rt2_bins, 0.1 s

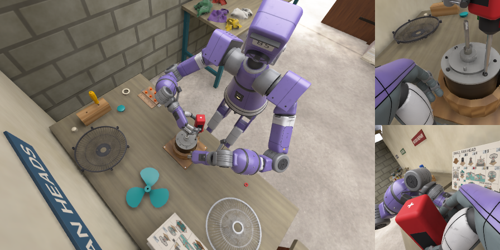R 363 -28 284, -57 67 -48, 75 66 3, 36, tips 15 20 124, 22 71 126, 5 72 125, -12 73 122. L 426 61 134, -26 -11 -96, -61 79 8, 46, tips 15 -16 124, 24 -77 126, 6 -77 126, -10 -40 66. Base. Camera 760 199 1040, -41 -30 -86, -69 72 8

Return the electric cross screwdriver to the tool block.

0 128 128 128 128 128 138 199 128 128 128 128 128 128 128 128 128 128 128 128 128 128 128 128 128 128 133 128 128 128 128 128 128 128 128 128 128 128 128 128 128 128
